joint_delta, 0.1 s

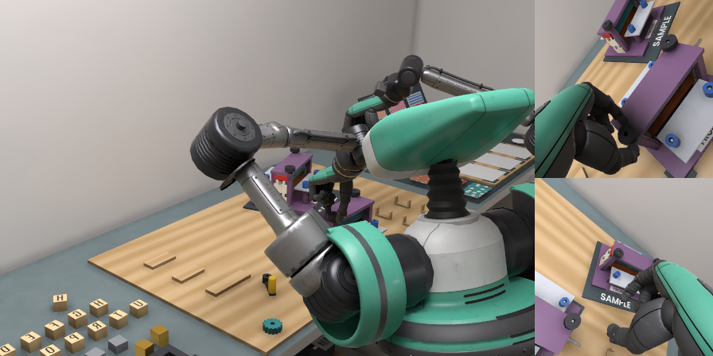R joints 143 51 -99 97 101 -73 23, 581 -161 1050, 0 0 -100, 91 42 0, 20, tips 15 22 124, 15 71 125, 7 43 74, -10 40 66, -21 40 59. L joints 151 26 -107 120 89 -74 93, 461 -15 951, 0 -1 -100, -100 2 0, 16, tips 15 -25 124, 15 -69 125, 6 -43 74, -10 -40 67, -21 -40 60. Torso joints 122. Base. Camera -663 769 1566, 82 -45 -37, -47 -88 2

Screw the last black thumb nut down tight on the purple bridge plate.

R500499500499500500500499t500500500i500500500m500500500l500500500 L494502503498500497489494t500496500i501505499m500500499r500500500l500500500 B500500500
